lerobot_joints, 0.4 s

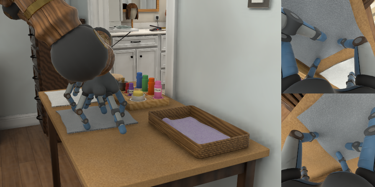R joints 40 37 -106 105 35 -93 63, 462 8 20, 0 0 -100, 99 14 0, 92, tips 0 -55 179, 146 0 157, 0 57 179, -146 0 157. L joints 67 54 -123 113 44 -80 70, 467 212 20, 0 0 -100, -99 -14 0, 92, tips 0 55 179, 146 0 157, 0 -56 179, -143 0 160. Torso joints 507. Base. Camera 162 -975 408, 40 88 -27, 91 -41 0
{"right_j1.pos": 40.3, "right_j2.pos": 36.5, "right_j3.pos": -105.9, "right_j4.pos": 104.7, "right_j5.pos": 34.8, "right_j6.pos": -92.5, "right_j7.pos": 63.0, "right_grip.pos": 47, "right_thumb_x.pos": 0.0, "right_thumb_y.pos": -55.1, "right_thumb_z.pos": 179.4, "right_index_x.pos": 146.1, "right_index_y.pos": 0.3, "right_index_z.pos": 157.5, "right_middle_x.pos": 0.1, "right_middle_y.pos": 56.6, "right_middle_z.pos": 178.8, "right_ring_x.pos": -146.3, "right_ring_y.pos": 0.1, "right_ring_z.pos": 157.3, "left_j1.pos": 67.0, "left_j2.pos": 54.4, "left_j3.pos": -123.1, "left_j4.pos": 113.4, "left_j5.pos": 43.6, "left_j6.pos": -79.9, "left_j7.pos": 69.8, "left_grip.pos": 47, "left_thumb_x.pos": 0.0, "left_thumb_y.pos": 55.3, "left_thumb_z.pos": 179.2, "left_index_x.pos": 146.1, "left_index_y.pos": -0.2, "left_index_z.pos": 157.4, "left_middle_x.pos": -0.1, "left_middle_y.pos": -56.4, "left_middle_z.pos": 179.1, "left_ring_x.pos": -143.2, "left_ring_y.pos": -0.1, "left_ring_z.pos": 160.1, "t1.pos": 507.2, "forward.pos": 0.0, "left.pos": 0.0, "turn_left.pos": 0.0}

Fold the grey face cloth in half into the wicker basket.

{"right_j1.pos": 40.3, "right_j2.pos": 36.5, "right_j3.pos": -106.0, "right_j4.pos": 104.4, "right_j5.pos": 34.7, "right_j6.pos": -92.3, "right_j7.pos": 63.0, "right_grip.pos": 36, "right_thumb_x.pos": 0.0, "right_thumb_y.pos": -42.6, "right_thumb_z.pos": 176.1, "right_index_x.pos": 141.1, "right_index_y.pos": 0.3, "right_index_z.pos": 162.0, "right_middle_x.pos": 0.1, "right_middle_y.pos": 40.8, "right_middle_z.pos": 174.8, "right_ring_x.pos": -141.1, "right_ring_y.pos": 0.1, "right_ring_z.pos": 162.0, "left_j1.pos": 66.8, "left_j2.pos": 54.3, "left_j3.pos": -123.1, "left_j4.pos": 113.0, "left_j5.pos": 43.9, "left_j6.pos": -79.8, "left_j7.pos": 69.6, "left_grip.pos": 26, "left_thumb_x.pos": 0.0, "left_thumb_y.pos": 37.8, "left_thumb_z.pos": 174.2, "left_index_x.pos": 135.6, "left_index_y.pos": -0.2, "left_index_z.pos": 165.6, "left_middle_x.pos": 0.0, "left_middle_y.pos": -30.6, "left_middle_z.pos": 172.0, "left_ring_x.pos": -133.9, "left_ring_y.pos": -0.1, "left_ring_z.pos": 168.0, "t1.pos": 506.7, "forward.pos": 0.0, "left.pos": -0.1, "turn_left.pos": 0.0}
